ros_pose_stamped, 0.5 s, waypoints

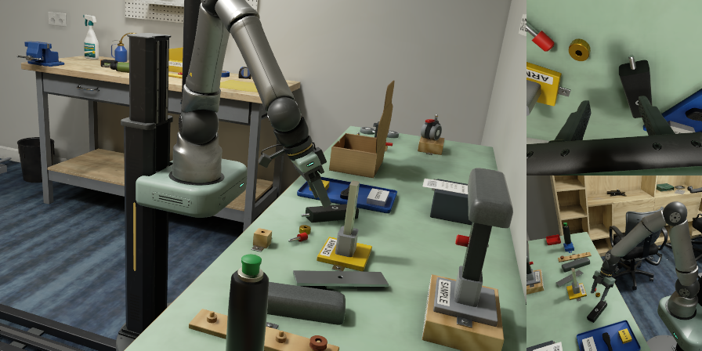R 460 -176 74, 44 18 -88, -50 87 -7, 64. Base. Camera 705 -1361 520, -30 90 -32, 94 34 7
pose: {position: {x: 0.4597, y: -0.1764, z: 0.0736}, orientation: {x: -0.258, y: 0.934, z: 0.030, w: 0.245}}
gripper: {position: 0.0639}
base: {forward: 0.0000, left: 0.0000, turn_left: 0.000}

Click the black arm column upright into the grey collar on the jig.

pose: {position: {x: 0.4572, y: -0.1400, z: 0.0736}, orientation: {x: -0.341, y: 0.924, z: 0.058, w: 0.162}}
base: {forward: -0.0003, left: 0.0000, turn_left: 0.000}
